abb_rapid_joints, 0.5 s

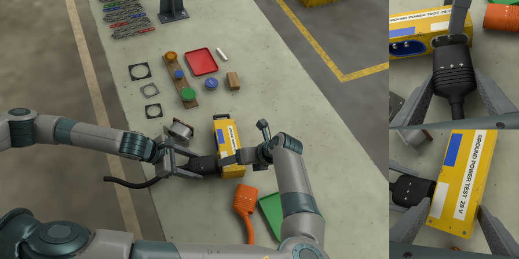R joints 47 79 -64 89 111 -60 -26, 533 -515 52, 18 46 -87, 44 -83 -35, 84. L joints 55 -12 -88 80 36 -50 -152, 500 -396 27, 24 -68 -69, -94 -34 0, 69. Torso joints 783. Camera 19 -479 1032, 53 10 -84, 22 -97 2
T_ROB_R: MoveAbsJ [47.0,78.7,-64.3,89.2,111.2,-60.5,-25.9], vmax, fine, tool0;
T_ROB_R: g_MoveTo 83.6;
T_ROB_L: MoveAbsJ [55.5,-11.8,-88.5,79.9,35.8,-49.5,-152.4], vmax, fine, tool0;
T_ROB_L: g_MoveTo 69.4;
Set_torso [782.5];

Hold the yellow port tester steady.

T_ROB_R: MoveAbsJ [47.0,78.7,-64.4,89.8,110.3,-60.2,-25.6], vmax, fine, tool0;
T_ROB_R: g_MoveTo 71.9;
T_ROB_L: MoveAbsJ [55.8,-13.5,-88.5,77.2,36.3,-48.5,-153.0], vmax, fine, tool0;
T_ROB_L: g_MoveTo 59.4;
